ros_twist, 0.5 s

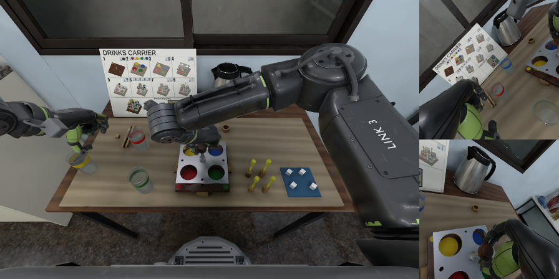R 408 24 153, 0 0 -100, 70 -71 0, 32, tips 16 22 125, 24 69 125, 7 69 125, -10 43 56, -22 42 51. L 384 315 216, 0 0 -100, -97 26 0, 27, tips 16 -18 107, 16 -76 108, 6 -43 74, -10 -40 66, -22 -39 59. Base. Head 0 52. Camera 97 3 586, 62 0 -78, 0 -100 0

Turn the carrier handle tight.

right_twist: {linear: {x: 0.003, y: 0.001, z: -0.002}, angular: {x: 0.00, y: -0.01, z: 1.91}}
right_gripper: {position: 0.035}
right_thumb: {thumb_x: -0.002, thumb_y: 0.001, thumb_z: 0.000}
right_index: {index_x: 0.000, index_y: 0.001, index_z: 0.002}
right_middle: {middle_x: 0.000, middle_y: 0.002, middle_z: 0.000}
right_ring: {ring_x: 0.001, ring_y: -0.004, ring_z: 0.011}
right_little: {little_x: 0.001, little_y: -0.005, little_z: 0.011}
left_twist: {linear: {x: 0.000, y: 0.000, z: 0.000}, angular: {x: 0.00, y: 0.00, z: 0.00}}
left_gripper: {position: 0.027}
left_thumb: {thumb_x: 0.000, thumb_y: 0.000, thumb_z: 0.000}
left_index: {index_x: 0.000, index_y: 0.000, index_z: 0.000}
left_middle: {middle_x: 0.000, middle_y: 0.000, middle_z: 0.000}
left_ring: {ring_x: 0.000, ring_y: 0.000, ring_z: 0.000}
left_little: {little_x: 0.000, little_y: 0.000, little_z: 0.000}
cmd_vel: {linear: {x: 0.000, y: 0.000}, angular: {z: 0.000}}
head: {pan: 0.00, tilt: 0.00}
